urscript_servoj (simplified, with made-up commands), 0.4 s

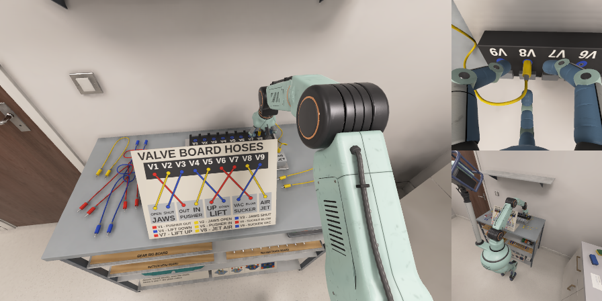R joints 1 42 73 -5 35 -58, 693 -20 941, 38 -5 -92, 47 87 14, 50, tips 0 -33 146, 28 17 147, -28 17 146. Torso joints 275. Base. Camera 52 202 1524, 67 -7 -74, -10 -99 0
servoj([0.0110, 0.7406, 1.2694, -0.0822, 0.6033, -1.0053])
rq_move(165)
set_thumb([0.000, -0.033, 0.146])
set_index([0.028, 0.017, 0.147])
set_middle([-0.028, 0.017, 0.146])
set_torso([0.275])
set_base([0.000, 0.000, 0.0000])

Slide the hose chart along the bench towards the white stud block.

servoj([0.0103, 0.6775, 1.2241, -0.0735, 0.7569, -0.9016])
set_index([0.028, 0.017, 0.146])
set_middle([-0.029, 0.017, 0.146])
set_base([0.000, 0.000, -0.0001])
